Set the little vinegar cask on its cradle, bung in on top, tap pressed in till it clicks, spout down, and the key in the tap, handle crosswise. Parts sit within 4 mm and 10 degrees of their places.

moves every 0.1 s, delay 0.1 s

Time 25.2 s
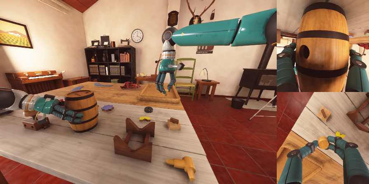C517 R534529364501600502413502450021t500481644i512519646m488520646e588477312 L431552348581541542454500589126t500578644i512425646m488425646e396504255

Lt500496502i500505501m500505501
Lt500495501i500506500m500506500
Lt500496500i500505500m500501500
Lt500495502i500504502m500505502
Lt500482506i500516505m500516505
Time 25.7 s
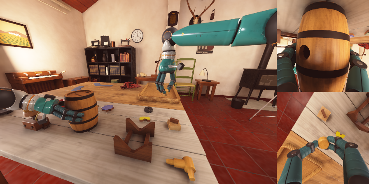C517 R534529364501600502413502450021t500481644i512519646m488520646e588477312 L431552348581541542454500589126t500573645i512430646m488429646e396504255

Lt500467507i500528506m500529506
Lt500462506i500533505m500533505
L500494500t500462505i500533504
L500482500
L501473501501503502500m500532504
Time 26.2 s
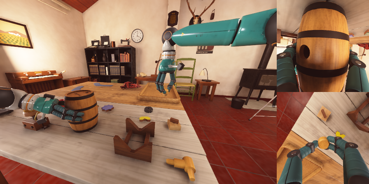C517 R534530364501600502413502450021t500481644i512519646m488520646e588477312 L431549348581542541454500589123t500570647i512431647m488431647e394502253

L501473501504507507500
L502479500505511510500
L504483499505513511500
L507486499506513511500
Rt500528486m500472486 L508487498506513512500
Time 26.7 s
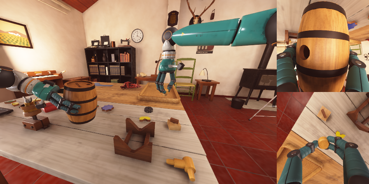C517 R534529364501600502413502450021t500481644i512519646m488520646e588477312 L432539348580551531471488595123t500570647i512431647m488431647e393494257

L509487497505513512500
L511487496505513512500
L513488495506513511500
L514487495506513512500
L515488494505513512500
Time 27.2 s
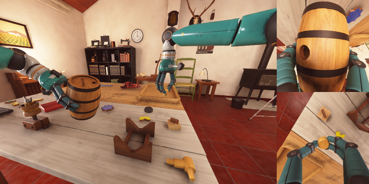C517 R534529364501600502413502450021t500481644i512518646m488519646e588477312 L439533346572568517502473596123t500570647i512431647m488431647e395484261

L517488494505513512500
L518490494506513512500
L519490493506513512500
L520491492505513511500
L521491492505513511500
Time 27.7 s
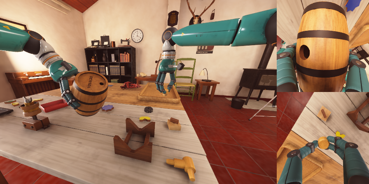C517 R534529364501600502413502450021t500481644i512518646m488519646e588477312 L448528342558581509533467589123t500570647i512431647m488431647e397477265

L522491492506513512500
L522492491506513512500
L523493491505513512500
L524494491505513512500
L524494491505514512500
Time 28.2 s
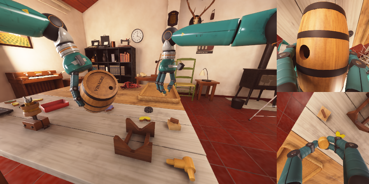C517 R534529364501600502413502450021t500481644i512518646m488519646e588477312 L459526338542591505558469576123t500570647i512431647m488431647e400471268

L523494491505513512500
L524495490506513512500
L524496490506513512500
L524497490505513512500
L523497491505513512500
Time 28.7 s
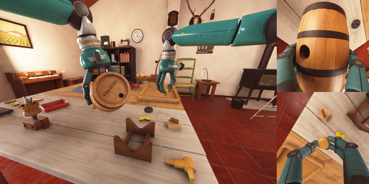C517 R534529364501600502413502450021t500481644i512518646m488519646e588477312 L472524333521597507581478555123t500570647i512431647m488431647e408464273

L523498491506513512500
L522499491506513512500
L522500491505513512500
L521501491505513512500
L521502491506513512500
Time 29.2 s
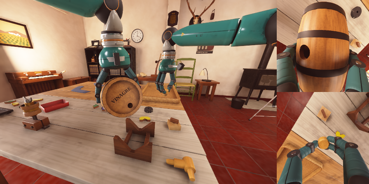C517 R534529364501600502413502450021t500481644i512518646m488519646e588477312 L483524328501599514595494532123t500570647i512431647m488431647e420458277

L519503491506513512500
L518503492505513512500
L517504492505513512500
L515505493506513512500
L514506494506513512500
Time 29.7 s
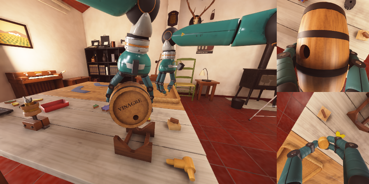C517 R534529364501600502413502450021t500481644i512518646m488519646e588477312 L494527324483594528598517506123t500571647i512431647m488431647e436454280

L512507494506513512500
L510508494506513512500
L508508495505513512500
L507509496505513512500
L504508497505511510500
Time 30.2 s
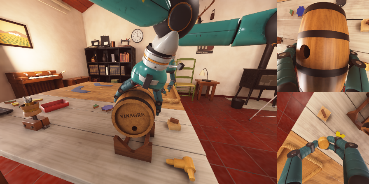C517 R534529364501600502413502450021t500481644i512518646m488519646e588477312 L498532322471585544591539485123t500571647i512431647m488431647e448454281

L502507498504507507500
L501504499502505505500
L501502499501503503500
L501500499501502501500
hold
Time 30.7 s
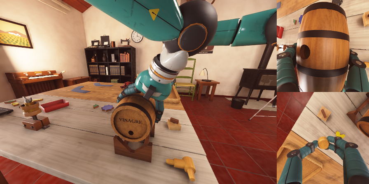C517 R534529364501600502413502450021t500481644i512518646m488519646e588477312 L499535322468581550585547478123t500571647i512431647m488431647e452455281

hold
hold
L499506499500500501500
L499513498t500463505i500533504m500532504
L499516498500501501500
L499514499
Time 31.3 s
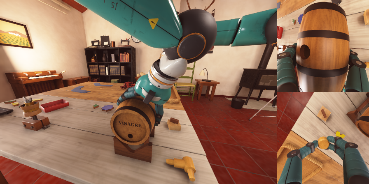C517 R534529364501600502413502450021t500481644i512518646m488519646e588477312 L499538321468580550585548478123t500571647i512431647m488431647e452457281

L499511499
L500508499
L500506499
L500506499
L500505500
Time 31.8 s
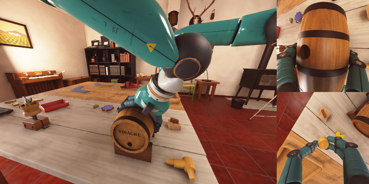C517 R534529364501600502413502450021t500481644i512518646m488519646e588477312 L498545321468580550585548477123t500571647i512432647m488432647e453461281

L501503500
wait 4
L500503500t500473505i500526504m500524504
Lt500491502i500508502m500508502
Lt500501500i500499500m500499500
L500502500t500502500i500498501m500498501
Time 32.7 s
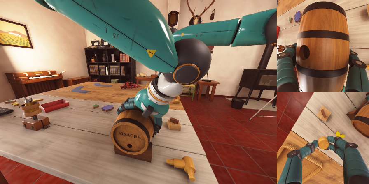C517 R534530364501600502413502450021t500481644i512518646m488519646e588477312 L498546321468580551585548478124t500571646i512430647m488430647e453462282

Lt500503499i500497500m500498500
Lt500504499i500497500m500498500
Lt500512493i500490494m500490494
Lm500489493
Lt500507496m500491495
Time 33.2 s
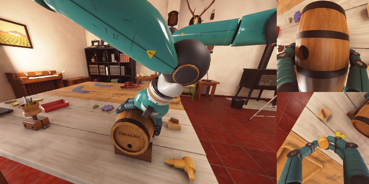C517 R534529364501600502413502450021t500481644i512518646m488519646e588477312 L498546321468580550585548477126t500582641i512421644m488420643e453462281

Lm500497498
hold
Lt500499500m500501501
L502496497
L505487491
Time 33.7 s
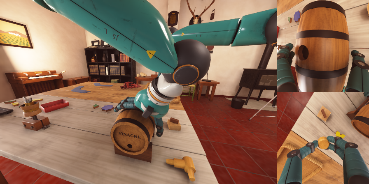C517 R534529364501600502413502450021t500481644i512518646m488519646e588477312 L499546321468580550585548477126t500584640i512417641m488417641e454462281

L508478487
L510475485
L510475484500501501500t500493504i500506504m500508505
L509475485498504501500t500489505i500511505m500513505
L507478487496508502500t500489505i500511505m500513505
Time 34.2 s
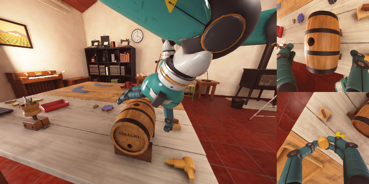C517 R534529364501600502413502450021t500481644i512518646m488519646e588477312 L504533313469580550584549474126t500579643i512421644m488422645e455453280

L506484491495512503500t500492502i500510503m500512502
L506489493494515504500i500512502m500512501
L506492493493516504500t500497500i500513501m500512500e496489498
L508495493492516504500t500496500i500512500m500511500e498491498
L510497494492517504500t500489500i500511499m500511499
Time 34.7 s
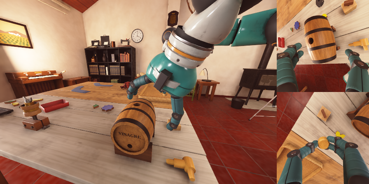C517 R534530364501600502413502450021t500481644i512518646m488519646e588477312 L507527308477584548570549448112t500569645i512440647m488442647e453447279

L511500494492517503500t500489500i500511500m500511500
L511503494493516503500t500490500i500511500m500512500
L512505495493516503500t500492500i500512500m500512500
L513506495492516503500t500492500i500512500m500512500
L514508495492516503500t500491500i500512500m500512500
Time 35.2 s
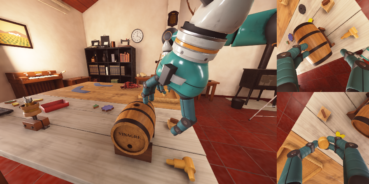C517 R534530364501600502413502450021t500481644i512518646m488519646e588477312 L513529305485589543549544425083t500556646i512455647m488457647e453447279

L514510496493516503500t500490500i500512500m500512500
L515511496493517502500t500490500i500511500m500505500
L515512497492516502500t500490500i500505500m500505500
L515514497492516503500t500490500i500505500m500503500
L514515498492516503500t500489500
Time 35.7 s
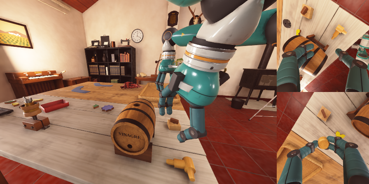C517 R534530364501600502413502450021t500481644i512518646m488519646e588477312 L521535303491594533521534408056t500542646i512468647m488468647e456452280

L513515498492516502500t500498500m500503500
L512516498492517502500t500488498i500511498m500511498
L512516499492517502500t500495500i500501500m500501500
L511516500492516502500t500488497i500507498m500507498
L510516500492516502500t500500501i500495501m500495501
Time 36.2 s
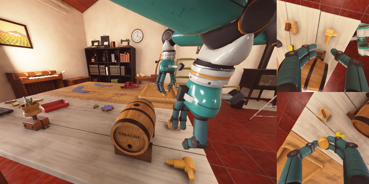C517 R534530364501600502413502450021t500481644i512518646m488519646e588477312 L529544302495598518487518402036t500528645i512475646m488475646e462462280

L508516500492516503500
L507516500492516503500
L505515501492516502500t500502500
L503513502493514501500
L501510502494511501500
